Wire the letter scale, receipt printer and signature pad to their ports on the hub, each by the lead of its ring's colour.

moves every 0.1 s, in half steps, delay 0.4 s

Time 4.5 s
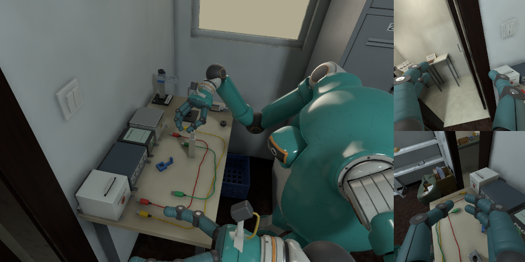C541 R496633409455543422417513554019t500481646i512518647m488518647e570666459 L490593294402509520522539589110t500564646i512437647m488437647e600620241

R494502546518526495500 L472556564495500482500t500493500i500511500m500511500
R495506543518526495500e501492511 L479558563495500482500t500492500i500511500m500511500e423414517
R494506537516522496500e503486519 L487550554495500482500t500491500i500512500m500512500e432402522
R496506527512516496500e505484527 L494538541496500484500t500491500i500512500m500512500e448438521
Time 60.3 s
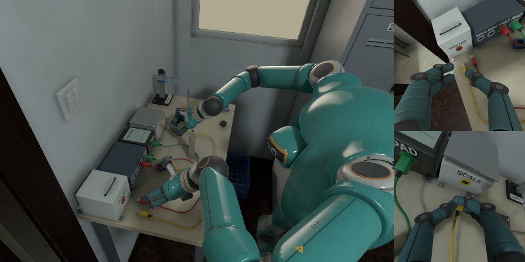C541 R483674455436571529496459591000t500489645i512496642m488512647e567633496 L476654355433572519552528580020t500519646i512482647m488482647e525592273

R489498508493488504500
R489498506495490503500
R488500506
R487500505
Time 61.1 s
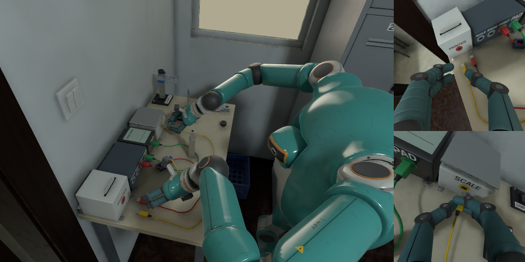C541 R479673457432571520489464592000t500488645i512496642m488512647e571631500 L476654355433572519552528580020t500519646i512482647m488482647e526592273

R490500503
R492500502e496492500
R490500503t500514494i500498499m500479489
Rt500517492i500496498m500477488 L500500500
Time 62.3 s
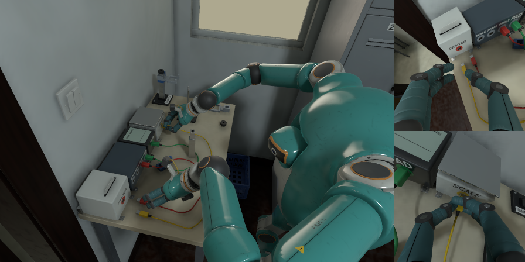C541 R476673457432571519488464592000t500489645i512494640m488512647e568630499 L476654355433572519552528580020t500519646i512482647m488482647e526592273

R485504506500494500500
R482504505500494500500
R480504506
R485504506501496502500
R485504506
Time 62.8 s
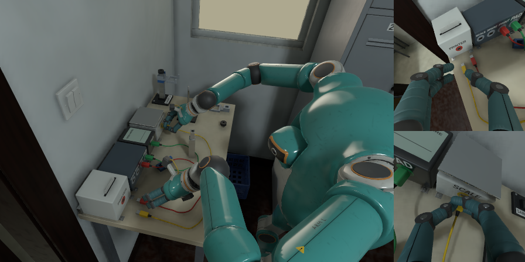C541 R475673457432571518486464592000t500490645i512493640m488512646e569630499 L476654355433572519552528580020t500519646i512482647m488482647e526592273

hold
Rt500531479m500472486
hold
R487504505500504500500
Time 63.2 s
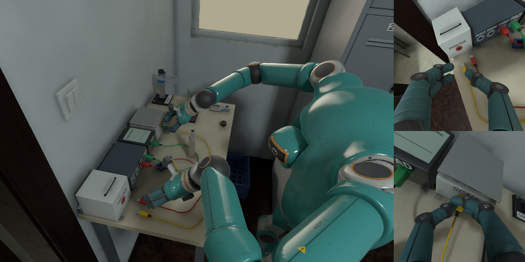C541 R474673457431571516483464592000t500490645i512493640m488512646e569629499 L477654355433572519552528580020t500519646i512482647m488482647e526592273

R493502504500510500500
R496500502499510503500
R501498502
R504498503
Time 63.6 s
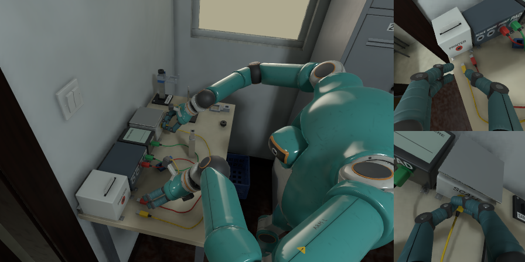C541 R474673457431571516483464592000t500491644i512493640m488513646e569629499 L477654355433572519552528580020t500519646i512482647m488482647e526592273

R503498501t500529481m500469484
R503498501
hold
hold
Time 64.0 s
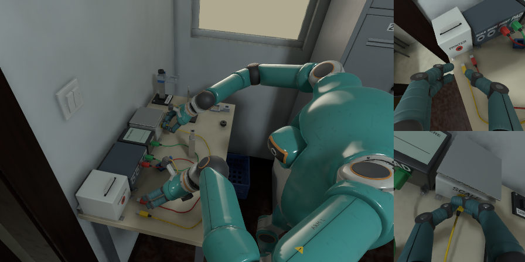C541 R474673457432571519488464593000t500491644i512493640m488513647e568631498 L476654355433572518552528580020t500519646i512482647m488482647e525592273

R501498502t500516492i500495497m500483494 L497512504
Rt500501500i500499500m500499500 L490526507
Rt500499500i500501500m500501500 L482544514e482524521
Rt500498500i500503500m500503500 L480556517500498500500e476532528
Rt500497499i500504500m500504499 L483550515e482532523
Rt500495499i500514502m500506499 L488532511
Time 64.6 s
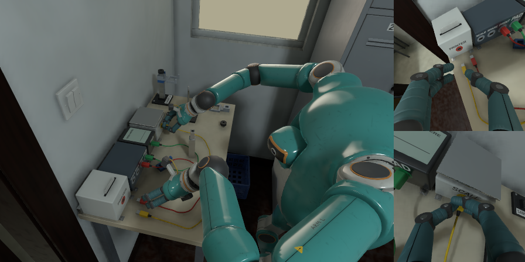C541 R474673457432571519488464593000t500491644i512493640m488513647e568631498 L476655355433572519552528580020t500519646i512482647m488482647e525593274

R504492500t500495500i500518504m500504499 L493514504
R510486497t500496501i500518505m500501500
R513470495i500513504m500499500
R520460494t500498501e501476511 L500498500
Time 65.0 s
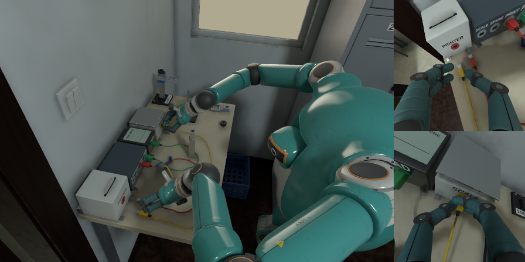C541 R474673457432570519488464593001t500487645i512495640m488516647e568631499 L472666358433572518552528581020t500519646i512482647m488482647e521599278

R532452497i500504502
R545446499497498499500
R561454509491492500500
R575466519485486501500i500501500
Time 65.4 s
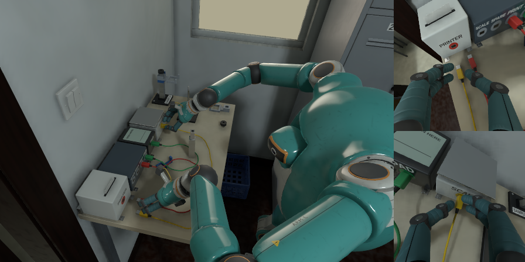C541 R476669457431570519488464593017t500482645i512513645m488519647e569629499 L471668359433572518552528581020t500519646i512482647m488482647e521600279

R573476523482484500500e590460557
R562482520485486501500e582458545
R543488514489492501500
R527494509493494499500
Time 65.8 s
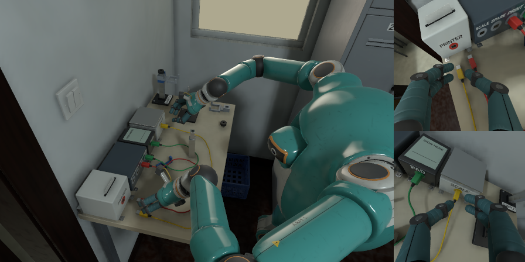C541 R486659457431571515486467593020t500481645i512518647m488519647e575623506 L471667359433572518552528581020t500519646i512482647m488482647e521600279

R511496503
hold
hold
hold
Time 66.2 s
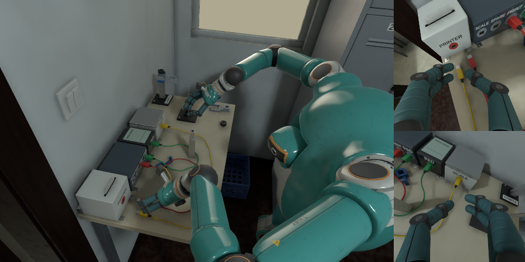C541 R499654461429571501477477595020t500481645i512518647m488519647e592615516 L471667359433572518552528581020t500519646i512482647m488482647e521600279

hold
L497510499
L494524497
L488538495498498501500
L488546495
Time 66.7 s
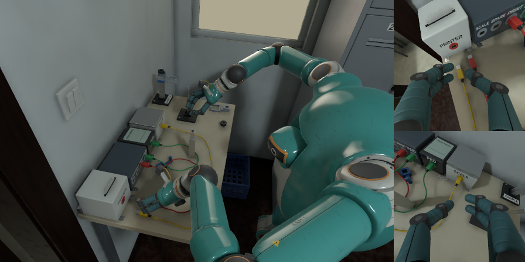C541 R501654461430571498476478594020t500481645i512518647m488519647e594614516 L471667359433572518552528581020t500519646i512482647m488482647e521600279

L495544498
L499536498
L500524500
L501518502
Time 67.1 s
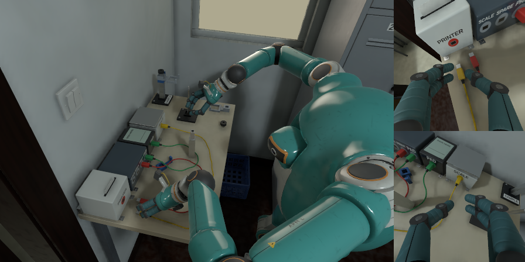C541 R501654461430571498476478594020t500481645i512518647m488519647e594614516 L469673358433572517551529581020t500519646i512482647m488482647e520603280

L500510500
Lt500501500
R500502500
Lt500502500
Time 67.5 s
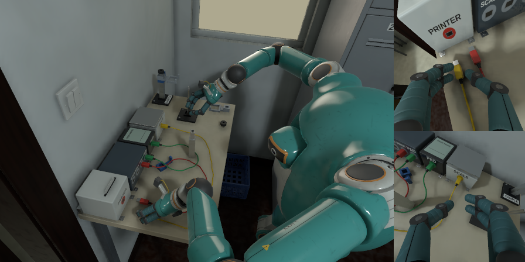C541 R501654461430571498476478594020t500481645i512518647m488519647e594614516 L469680358433572517551529581020t500519646i512482647m488482647e520608281

Lt500497501i500504500m500505500
L500502496i500505500
Lm500505500
L498500496t500495500i500505500m500506500
